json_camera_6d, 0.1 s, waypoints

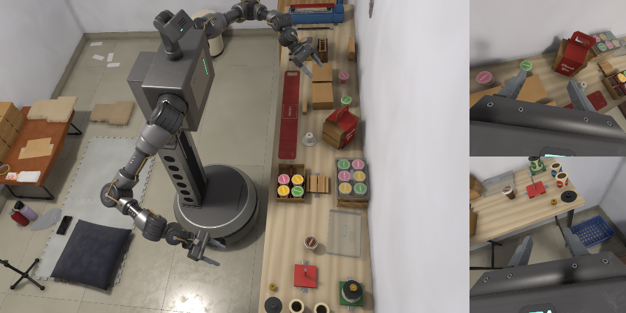R -62 396 1579, 83 47 29, -28 81 -52, 63. L 396 -425 1929, 68 72 18, -62 68 -40, 82. Camera 2461, -13 -57 -81
{"right": {"position": [-0.062, 0.396, 1.579], "rotation": [0.480, -0.351, -0.804, -0.278, 0.808, -0.519], "gripper": 0.063}, "left": {"position": [0.396, -0.425, 1.929], "rotation": [0.404, -0.159, -0.901, -0.616, 0.680, -0.397], "gripper": 0.082}}

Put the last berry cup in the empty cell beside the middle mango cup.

{"right": {"position": [-0.063, 0.397, 1.579], "rotation": [0.479, -0.346, -0.807, -0.288, 0.806, -0.517], "gripper": 0.063}, "left": {"position": [0.439, -0.439, 1.972], "rotation": [0.464, -0.208, -0.861, -0.510, 0.732, -0.452], "gripper": 0.079}}
